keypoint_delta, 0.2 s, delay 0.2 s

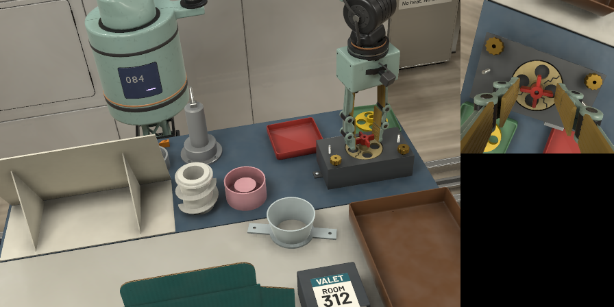R 236 930 1183, 0 100 0, -95 0 -33, 60. Camera 1037, -6 63 78, 99 10 0

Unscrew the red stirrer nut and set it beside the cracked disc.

R500500501500500446501500553
